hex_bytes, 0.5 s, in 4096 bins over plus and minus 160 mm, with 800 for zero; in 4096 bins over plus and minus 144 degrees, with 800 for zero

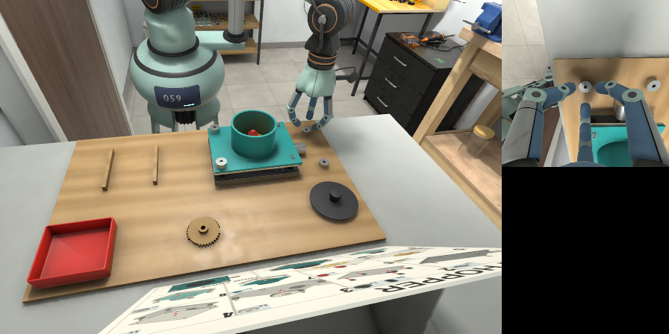R 167 419 593, 1 100 0, -32 0 -95, 35, tips 0 -25 147, 22 13 147, -22 13 147. Base. Camera 470, 3 71 71, 100 -5 0

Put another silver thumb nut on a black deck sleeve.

801800948800800800C16800800800800800800800800800800800800
